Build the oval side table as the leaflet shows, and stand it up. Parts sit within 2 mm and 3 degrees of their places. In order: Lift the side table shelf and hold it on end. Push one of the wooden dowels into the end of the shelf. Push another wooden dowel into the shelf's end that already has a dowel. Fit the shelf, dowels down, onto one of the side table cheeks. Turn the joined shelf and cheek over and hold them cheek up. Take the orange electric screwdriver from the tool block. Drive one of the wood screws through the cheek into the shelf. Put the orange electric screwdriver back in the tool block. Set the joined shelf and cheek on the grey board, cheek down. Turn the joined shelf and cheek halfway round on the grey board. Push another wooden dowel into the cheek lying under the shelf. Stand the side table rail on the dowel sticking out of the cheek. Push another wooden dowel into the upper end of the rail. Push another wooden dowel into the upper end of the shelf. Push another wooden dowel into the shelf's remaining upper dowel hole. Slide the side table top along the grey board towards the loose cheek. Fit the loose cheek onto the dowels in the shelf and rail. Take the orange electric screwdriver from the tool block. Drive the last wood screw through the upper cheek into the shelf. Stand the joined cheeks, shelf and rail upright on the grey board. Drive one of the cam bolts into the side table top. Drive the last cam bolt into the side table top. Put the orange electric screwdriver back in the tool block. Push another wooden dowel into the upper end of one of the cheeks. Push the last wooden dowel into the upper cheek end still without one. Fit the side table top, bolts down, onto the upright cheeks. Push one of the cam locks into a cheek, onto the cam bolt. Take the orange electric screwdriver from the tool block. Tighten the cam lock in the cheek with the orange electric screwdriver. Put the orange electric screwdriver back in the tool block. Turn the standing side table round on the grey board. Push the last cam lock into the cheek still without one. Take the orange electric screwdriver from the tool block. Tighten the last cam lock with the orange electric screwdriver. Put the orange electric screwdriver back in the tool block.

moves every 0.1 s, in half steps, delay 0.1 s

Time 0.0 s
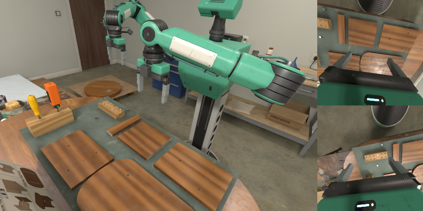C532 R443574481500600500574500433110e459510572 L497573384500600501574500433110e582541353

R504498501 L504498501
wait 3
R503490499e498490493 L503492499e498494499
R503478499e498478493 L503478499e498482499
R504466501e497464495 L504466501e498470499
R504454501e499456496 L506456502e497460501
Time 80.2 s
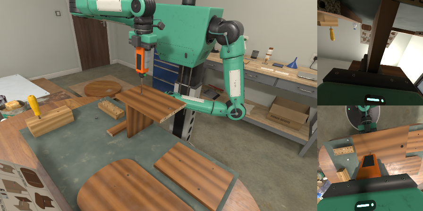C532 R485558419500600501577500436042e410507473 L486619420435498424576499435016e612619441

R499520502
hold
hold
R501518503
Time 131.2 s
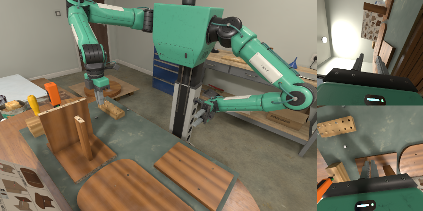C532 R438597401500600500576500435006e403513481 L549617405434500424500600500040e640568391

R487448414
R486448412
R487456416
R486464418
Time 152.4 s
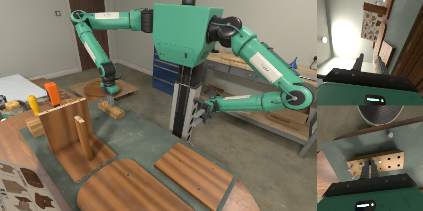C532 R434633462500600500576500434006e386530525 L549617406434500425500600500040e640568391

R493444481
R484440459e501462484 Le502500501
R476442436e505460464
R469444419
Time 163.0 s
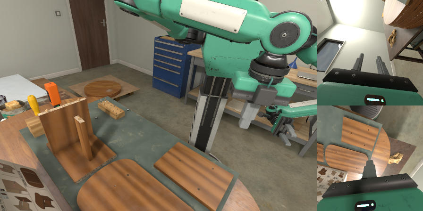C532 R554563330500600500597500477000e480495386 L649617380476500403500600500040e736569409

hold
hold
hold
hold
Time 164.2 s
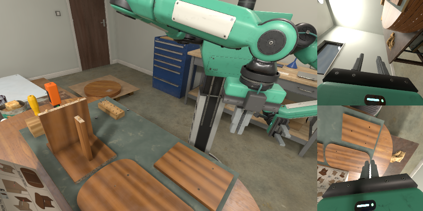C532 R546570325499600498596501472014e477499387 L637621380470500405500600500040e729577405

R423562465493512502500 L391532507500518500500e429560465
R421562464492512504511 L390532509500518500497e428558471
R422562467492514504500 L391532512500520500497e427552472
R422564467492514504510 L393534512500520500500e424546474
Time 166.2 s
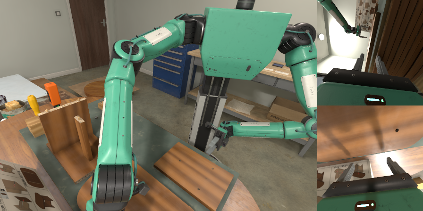C532 R470634289483597481575500434100e476542385 L567643384434500425500600501037e679604391

hold
R501496503
hold
hold
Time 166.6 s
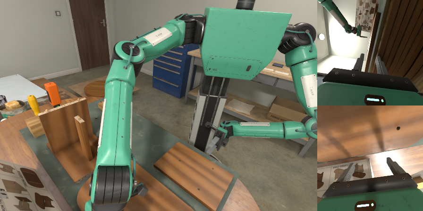C532 R470634289483597480575500434100e476542385 L567643384434500425500600500037e679604391

R504496499 L504500501
hold
R506496502 L504498501
hold
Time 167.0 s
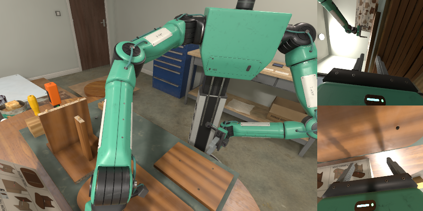C532 R471634288483597480575500434100e476542385 L568643384434500425500600500037e680604391

hold
R499514502500498500500
R500532500
R502540501500498500500
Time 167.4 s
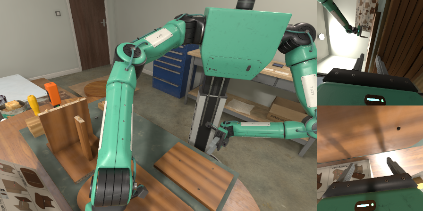C532 R470638288483597481576500435100e478545384 L568643384434500425500600500037e680604391

R503536503
R512522516
R521506528
R527496534 L501498503
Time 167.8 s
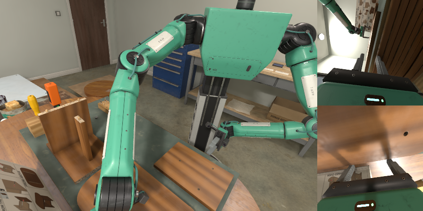C532 R471643290483596480576500435099e478547385 L567643384434500425500600501037e680604391

R538500546
R546500553e478476510
R548500555
R548502555
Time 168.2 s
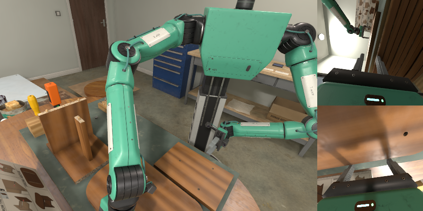C532 R479643299482596479576500435099e471540388 L567643384434500425500600500037e680604391

R548500553
R549502556503502497500
R549502556
R546502553503502499500
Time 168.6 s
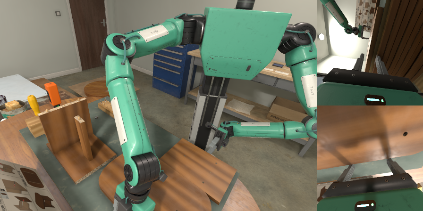C532 R486642307483596479576499435099e467536391 L567643384434500425500600500037e680604391

R546502553
R551504558
R550504560
R549504556
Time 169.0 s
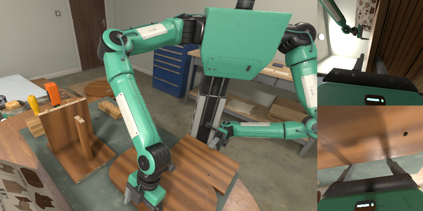C532 R494642317482596479576500435099e465534393 L567643384434500425500600500037e680604391

R545504550
R540504544
R535506541 L502498501500500500463
R528506532
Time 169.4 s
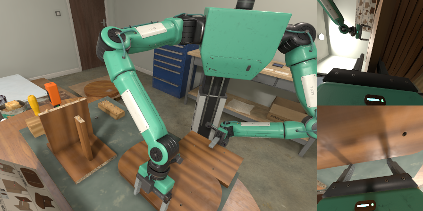C532 R499642322483596478576499435099e463533394 L567643384434500425500600501025e680604391

L503498503
hold
hold
hold
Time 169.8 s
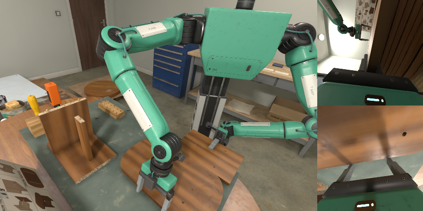C532 R500642323482596478576499435100e463533394 L568644385434501425501600500016e680604391

hold
L501476498
L501452498
L503428497503502509500
L506414494509502518500e521474475
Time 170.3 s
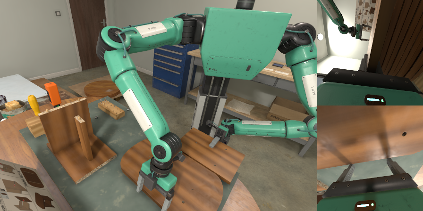C532 R500642323483596479576499435100e463533394 L568638385434502425500600503016e683602390

Re509502492 L507406490517502524500e526470472
R510506514 L508402488526504531500e530470478
R520506523e499516502 L509414486531506535500e533470483
R533506536e493528508 L511432485534504538500e533474489
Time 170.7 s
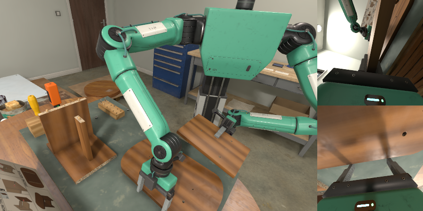C532 R501642324483596479576499435099e463533394 L569618382432502427481596520016e689595385

R546504548e496522505 L511450485537504541500e531478495
R555504559 L513462485537506541500e530480497
R558504562 L513470485538506539500e531482501
R556504560 L513476485538504539500e528486505
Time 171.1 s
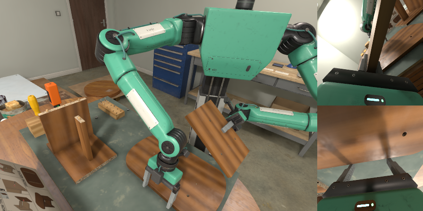C532 R509642332482596478576499435100e462535395 L571608377428503431454573551016e696591385

R549504551505502497500 L511478485538504539500e526486504
R536500539 L511478485538506539500
R519484521 L511478485538506537500
R503466505 L513478485540504538500
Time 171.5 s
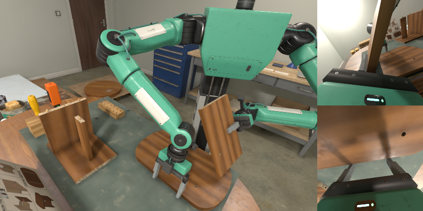C532 R515642338483596479576500435100e462535395 L573604374425502434441542568016e703588386

R491434501 L513478485541504536500
R483412507503502497500 L509478484541504536500
R471408524506500495500 L507478483539504536500
R464414539508500494500 L507480483541506536500e522486505
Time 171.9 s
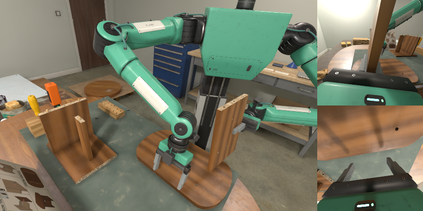C532 R513627339484597481575499434100e456525401 L575600370423502437437501577016e708586389

R460416546508500494500 L509480484542506534500
R462416547508500494500e456458566 L509478484542504534500
R462416547509500492500e459460569 L511478485542504534500
R462416547509500492500e466468567 L511478485542504532500
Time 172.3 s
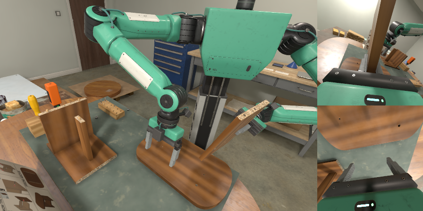C532 R504609349489599487576499435100e445516417 L577596366420501440445459573016e713584391

R462416547508500494500 L509476484544504533500
R462416547508500494500 L509478484544506533500
R463416545508500494500 L509478484542506532500
R462418547508500494500 L511478485545504531500
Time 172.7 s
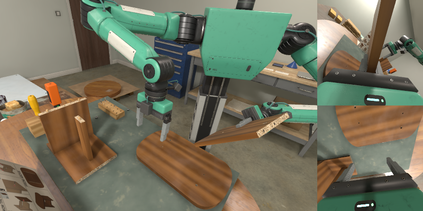C532 R495590359495600493576499435100e438512434 L579592362417501445462425555016e717582394

R463422545508500494500 L511476485545504531500
R466426540508500494500 L509474484545506531500
R473442531508500496500e492490537 L510474482545506531500
R483460522505500497500 L511472485543504529500
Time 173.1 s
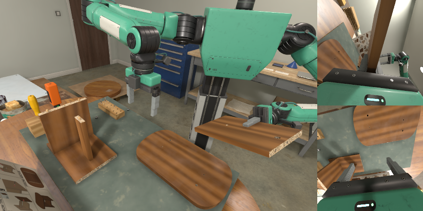C532 R487574368500600498576499435100e434511447 L581587358414501449484404525016e720582397

R492478512 L510474488535504522500
L507478492524502516500
L504488495512500510500
L502494501503500505500
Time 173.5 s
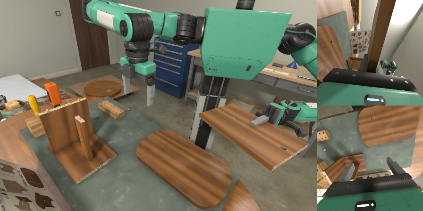C532 R485570370501600500576499435100e434511448 L582583355413500451499400501016e721581398

hold
hold
L501496503499500502500
L501496503
B499498498
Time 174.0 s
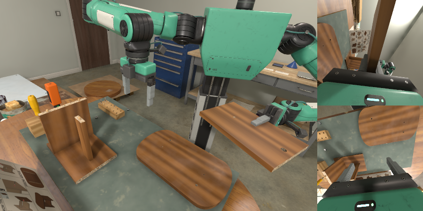C532 R485570370500600500576500435100e434511448 L582583355413500451500400500016e721581398

B496490490
B492478478
B488467467
B484457457
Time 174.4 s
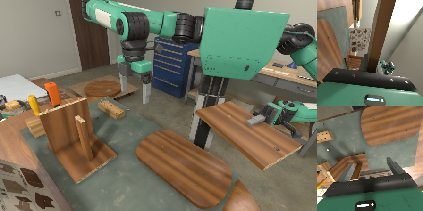C532 R476570377500600500573500431100e425511463 L573583359411500455501400500016e708581395

B481450450
R499498504 B478445444
B477443442
B477442440
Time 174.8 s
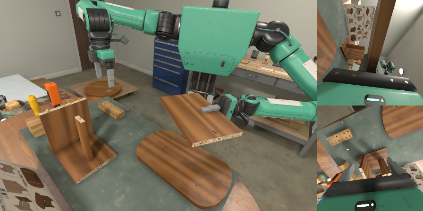C532 R440570411500600500561500421100e404511505 L532583378405500470500400500016e672581391

B477443441
B478446445
B481452452
B485460459
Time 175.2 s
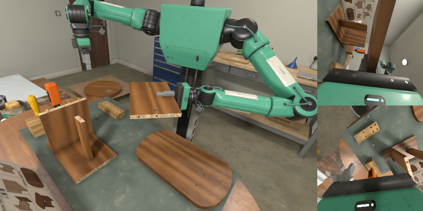C532 R408570454501600499546499411100e390511550 L493583405401500486500400500016e636581393

B489470468
B493481479
B497492491
hold
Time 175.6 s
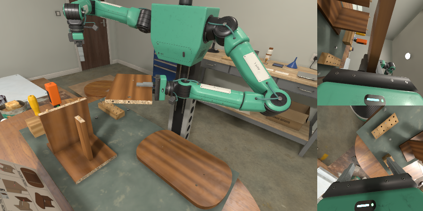C532 R397570476500600499538499408100e387510568 L477583420400500495500400500016e622581396

hold
hold
hold
hold
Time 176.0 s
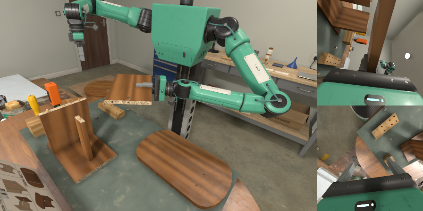C532 R398570475500600500538500408100e387511569 L478583419400500495500400500016e622581395

hold
hold
hold
R501498477500496500491 L485496487499492502500
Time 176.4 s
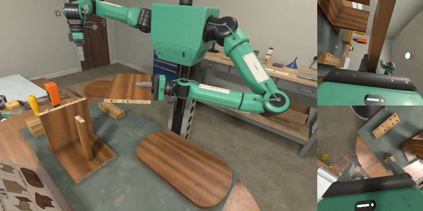C532 R397570476500600500538499408100e387510569 L478583419400500495500400500016e621581395

R495500450500490500475 L462496473499484502500
R489504423500484500500 L437494459501474503500
R487504403500482500483 L423492446501466503500
R487502395500480500500e493476391 L418488440499464502500e392530495
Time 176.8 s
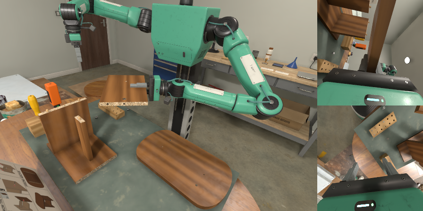C532 R395571459501600500548500412057e384507552 L465583410403500476500400500016e606587394

R487502395499480502483e499480391 L418486440499464502500
R490500394497480501500e505488392 L420486443499464504500
R490502394498478499483 L420486443499464504500
R488502393498478499500 L418488442499464502500
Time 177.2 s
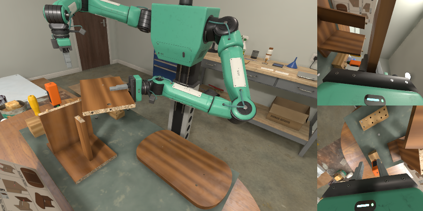C532 R392572438501600500560500420030e385504528 L449581398412500453500400500016e581593396

R488502393497478501485 L420490443499464502500e382508527
R487502395499480502500 L425496445499464502500
R489500402499482502494 L432504451497468501500
R493500424497484501500 L451512463497476501500
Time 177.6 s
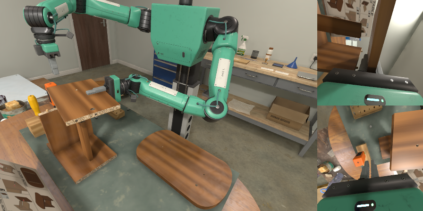C532 R389573415501600500572500430000e391506505 L431581385428500430500400500016e557595403

R497500451497490501500 L471516478499486502500
R501496477 L490508493499494502500
R504496495499498502500
hold
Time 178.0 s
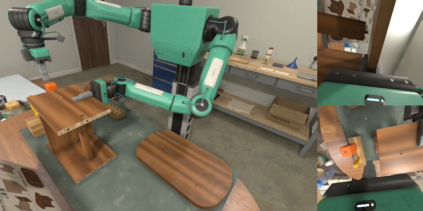C532 R388574405500600500576500435000e393508499 L424585381435500424500400500016e551596406

hold
L503496499497500501500
hold
R503496503 L504496501
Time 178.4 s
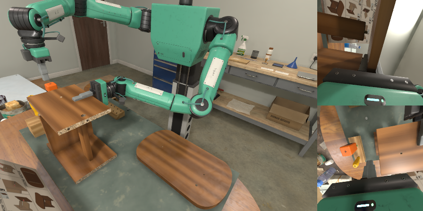C532 R387574405500600500576500435000e393508499 L424585381435500424500400500016e551596406

R503496505
hold
hold
hold
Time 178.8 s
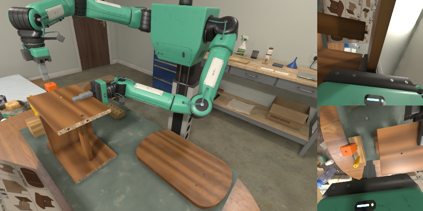C532 R387574405500600500576500435000e393508499 L424585381435500424500400500016e551596406

L509498499
L515502499
hold
hold
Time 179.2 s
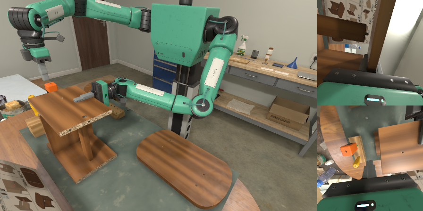C532 R387574405500600500576500435000e393508499 L426586380435500424500400500016e553596406

hold
hold
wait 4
L505494504
hold
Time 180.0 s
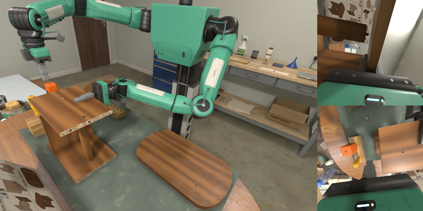C532 R387574405500600500576500435000e393508499 L426585381435500424500400500016e553596406

L504494501
hold
L504494501
hold
R513498494 L504496501
R528502479 L504498501500500500500
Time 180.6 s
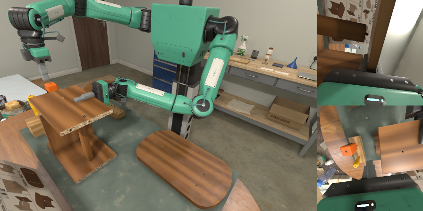C532 R387574405500600500576500435000e394508498 L426585381435500424500400500016e553596406

R544504460e526502452 L504500499
R562506442500500500500e536506432 L504500499
R572508431e546510422 L504504499
R576510428 L504508501
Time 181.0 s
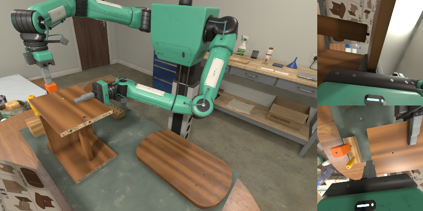C532 R398575395500600500576500435000e400508486 L426586381435501424499400500016e553596406

R574508431 L504508501
R571508436
R559508447500502500500
R544506460 L503496503
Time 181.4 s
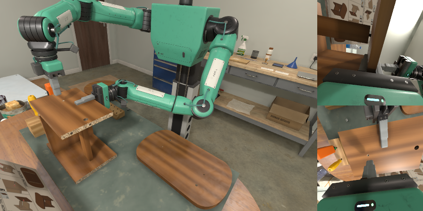C532 R413578380500600500576500435000e412511472 L426588380435500424500400500016e553597407

R528508477
R513514494
R504520501
R501524504
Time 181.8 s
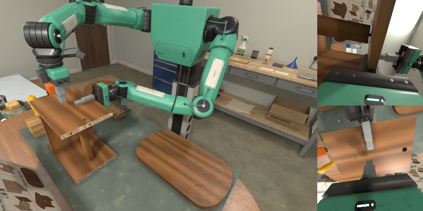C532 R418581375500600500576500435000e415514468 L426588380435500424500400500016e553597407

R503522503 L503498503
R503518503 L503502503
R501514503 L503506503
R501514503 L503508503
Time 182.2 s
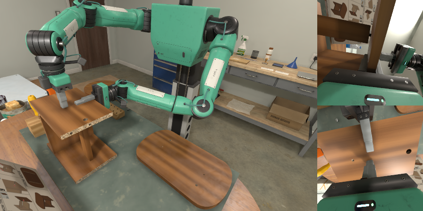C532 R418586375501600500576500435000e415516468 L426589380435500424500400500016e553597407

R501516503 L503508503
R501522503 L503508503
R501528503
R501534503
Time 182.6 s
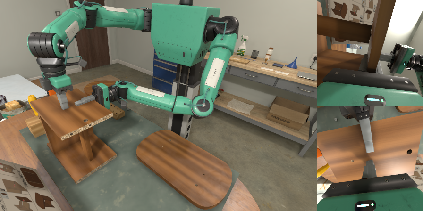C532 R418587375500600499576499435000e415517468 L426589380435500424500400500016e553597407

R501538503
R501544503
R501546503
hold
